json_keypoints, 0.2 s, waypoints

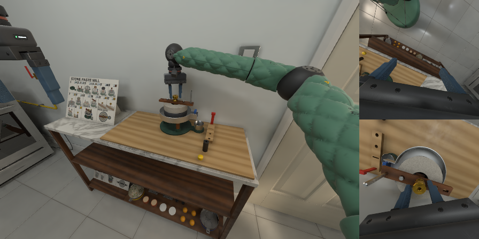R 796 73 213, -1 -1 -100, -29 96 -1, 42. L 376 347 354, 0 0 -100, 0 100 0, 110. Camera 150 10 445, 86 5 -51, 6 -100 0
{"right": {"points": [797.8, 74.0, 333.0, 805.2, 43.3, 213.2, 787.3, 102.3, 212.9]}, "left": {"points": [376.2, 346.7, 473.8, 375.9, 411.5, 353.7, 375.9, 281.5, 353.9]}}

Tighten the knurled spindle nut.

{"right": {"points": [798.9, 73.9, 332.4, 815.6, 48.6, 212.3, 777.3, 97.0, 212.6]}, "left": {"points": [376.0, 346.8, 473.8, 375.9, 411.7, 353.8, 375.9, 281.7, 353.8]}}
